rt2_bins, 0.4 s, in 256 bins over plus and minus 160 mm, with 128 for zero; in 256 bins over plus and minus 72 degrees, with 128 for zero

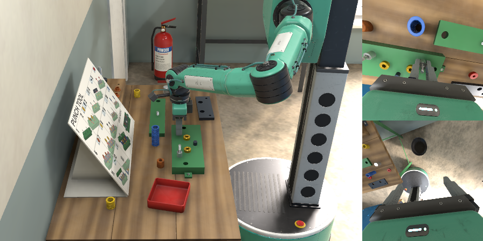R 477 -242 336, 0 0 -100, 0 -100 0, 110. L 447 403 45, 0 0 -100, 10 -99 0, 17. Base. Camera 346 1793 962, 6 -84 -53, -100 -8 2

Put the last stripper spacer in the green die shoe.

0 128 128 128 128 128 128 0 128 128 128 128 128 128 191 128 128 128
